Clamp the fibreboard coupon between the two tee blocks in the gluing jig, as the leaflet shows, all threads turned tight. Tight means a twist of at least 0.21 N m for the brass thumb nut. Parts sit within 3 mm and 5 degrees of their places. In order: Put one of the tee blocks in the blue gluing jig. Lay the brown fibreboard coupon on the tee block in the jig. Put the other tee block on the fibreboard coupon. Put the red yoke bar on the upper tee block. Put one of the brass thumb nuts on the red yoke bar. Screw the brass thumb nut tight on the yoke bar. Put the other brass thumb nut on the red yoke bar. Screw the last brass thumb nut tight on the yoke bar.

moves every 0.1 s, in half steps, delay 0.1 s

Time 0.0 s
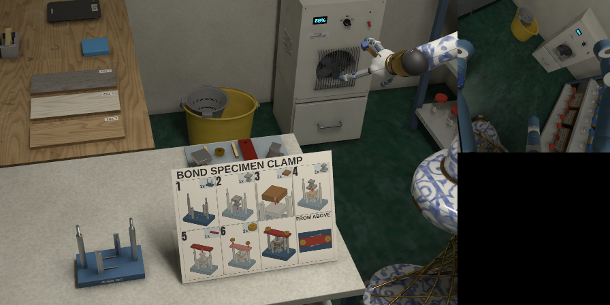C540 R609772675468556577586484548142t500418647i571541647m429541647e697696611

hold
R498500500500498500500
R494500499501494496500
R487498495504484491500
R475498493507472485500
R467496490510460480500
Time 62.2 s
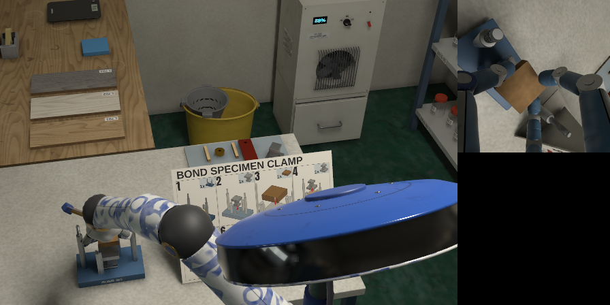C540 R432810542492582556576469557040t500466647i513508641m470518647e485718454

R494518501
R498516500
R502512498
R502510500
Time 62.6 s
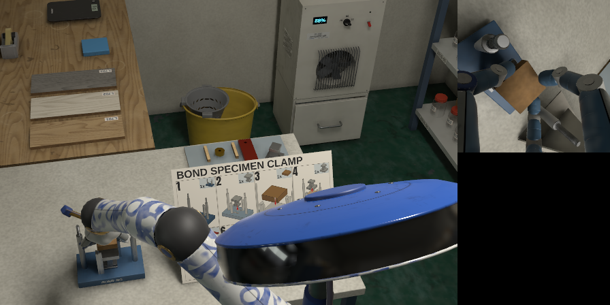C540 R431813542492582556577469555040t500466647i513508641m470518647e483720455

R500510500
R500510500
hold
hold
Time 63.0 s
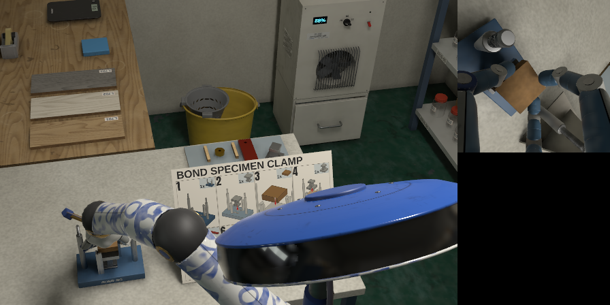C540 R431815542492582556577469555040t500466647i513508641m470518647e482721455

hold
R500500500
R500502500
R500504500
R500508500
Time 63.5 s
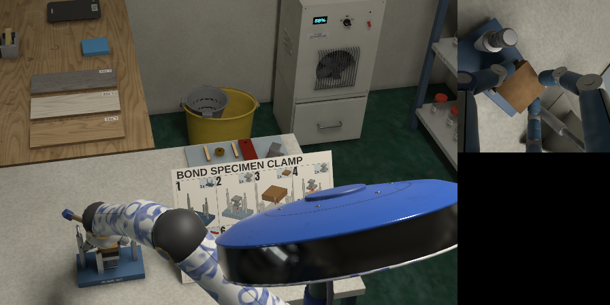C540 R431816542492582556577469555040t500466647i513508641m470518647e482721455

R500510500
R500512500
R500512498
R500510498
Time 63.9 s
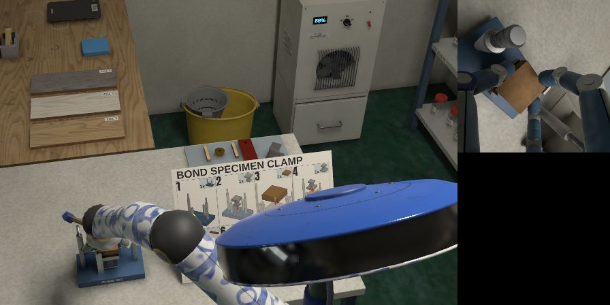C540 R431818542492582556577469555040t500466647i513508641m470518647e481722455

R500510500
R500510500
hold
hold
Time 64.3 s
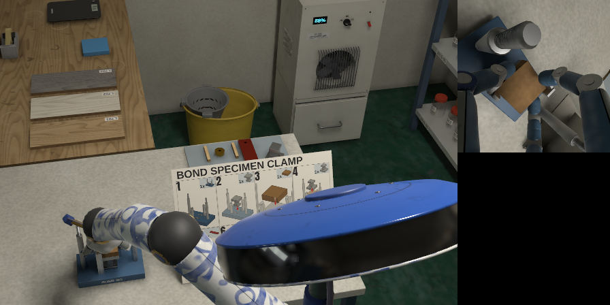C540 R431820542492582556578469555040t500467646i513508641m469518647e480723455

hold
Rt500508498m507492498
Rt500499500m500500501
Ri501501500m499500500
R502502500t500498500i502501500m498500500
Rt500498500i503501500
Rt500498500i503502501m498500500
Rt500492500i514508504m493503500
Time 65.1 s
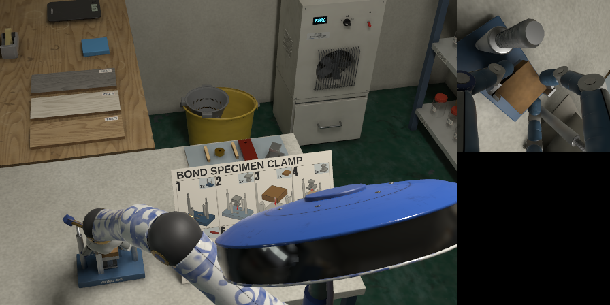C540 R431820542492582556577469555045t500464647i514509641m468520647e480723455

Rt500493500i517510505m494502500
Rt500497500i516509504m497501500
Ri510505502m501499500
Ri505503501
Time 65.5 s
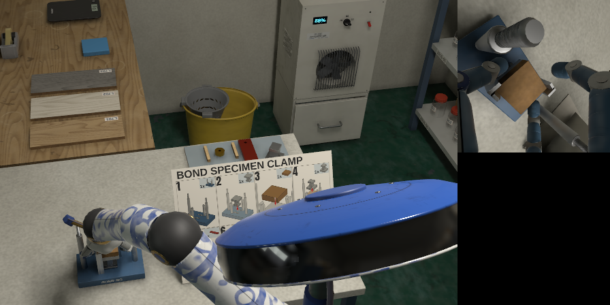C540 R431820542492582556577469555065t500457647i530518646m462522647e480723455

Ri503501500
Ri502501500
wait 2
R497486504
R495470505
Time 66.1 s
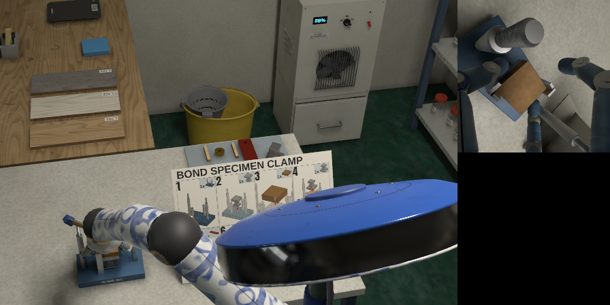C540 R431820542492582556577469555068t500458647i536521647m464521647e480723455

R497440504
R500414502
R506396501498498500500
R509390504
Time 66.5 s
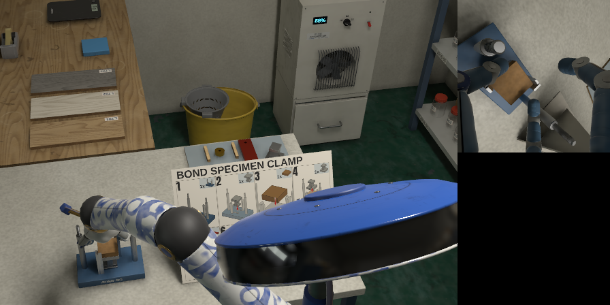C540 R430809543492582556577469555068t500458647i536521647m464521647e484719455

R518390510500496498500
R526392513500492498500
R539398522498488498500
R550404528499486496500t500503500i498499500m503498499
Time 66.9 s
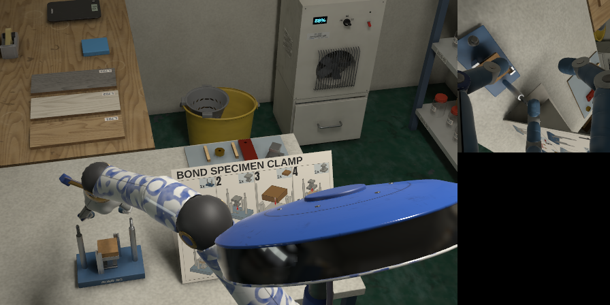C540 R434786544491582556575469558068t500458647i536521647m464521647e495711454

R563414535499482496500t500505500i496498500m505497499
R576426539499478496500t500505500i496498500
R587440545499476496500t500505500i496497500m504498500
R592454549499474496500t500504499i495497499m504498499
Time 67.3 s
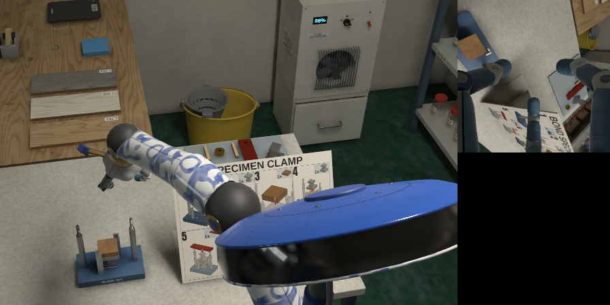C540 R446768551486584553566468568060t500462647i533519647m468519646e507705456

R596468551501472496500t500502500i498499500m501499500
R600478552501470494500t500503499i496498499m503498499
R602488552501470494500t500500501i500500501m500500501
R601496554503470496500
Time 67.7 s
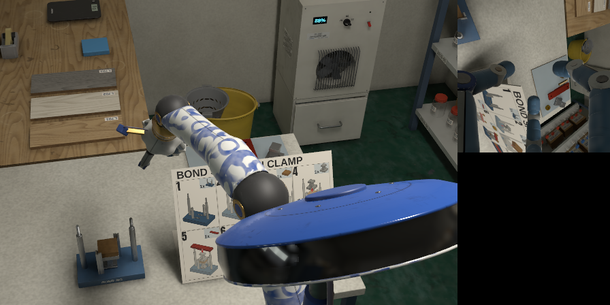C540 R466761561478584549550467580052t500466646i529517646m470517646e518702459

R600500554503470496500
R594502549503472496500i501500500
R576502539503478496500
R554502527504484499500
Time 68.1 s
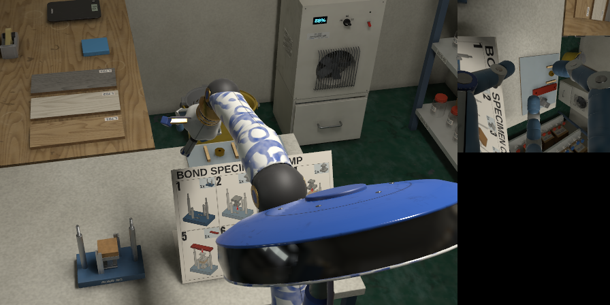C540 R486760572470584544531465588053t500466647i530517647m470517647e526703466

R526502513
R509500504
R502500500500500498500
R500500500
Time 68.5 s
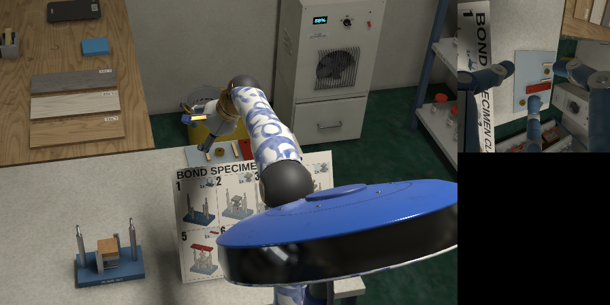C540 R493761575466584543524464590053t500466647i530517647m470517647e529704469

hold
hold
hold
B499499500
B496494500
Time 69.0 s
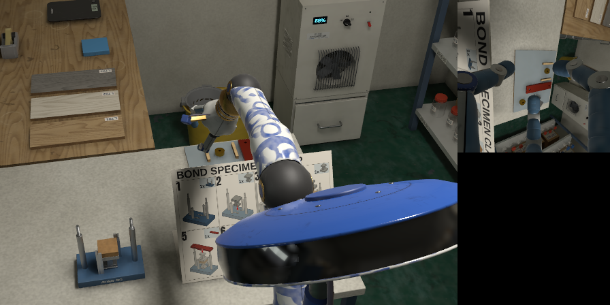C540 R493761575467584543524463590053t500466647i530517647m470517647e529704469

B492487500
B487481500
B483475500
B480470500
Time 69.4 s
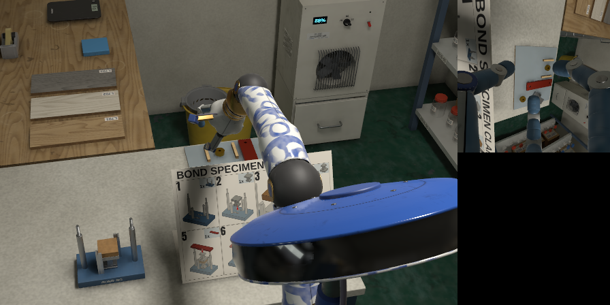C540 R498761576467584543524463590053t500466647i530517647m470517647e534704469

B478465500
B475462500
B473460501
B473459501
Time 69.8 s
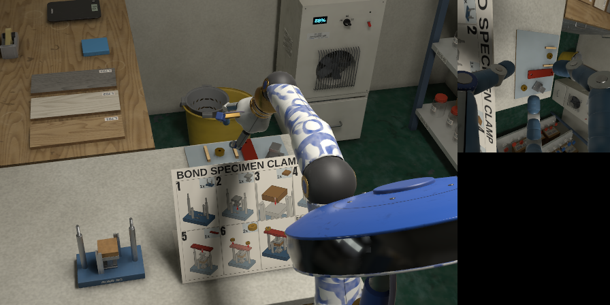C540 R515761579467584543524463590053t500466647i530517647m470517647e551704472

B474460500
B475462500
B477465500
B479469500
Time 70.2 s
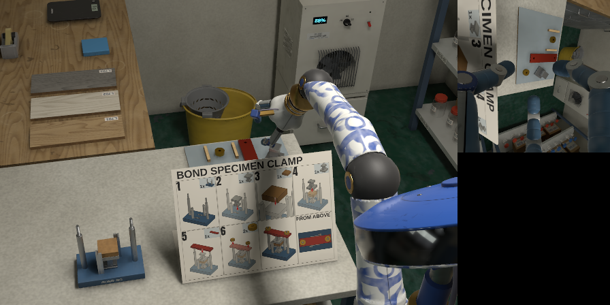C540 R534761582467584543524463590053t500466647i530517647m470517647e571704475

B483474500
B487480500
B491486500
hold
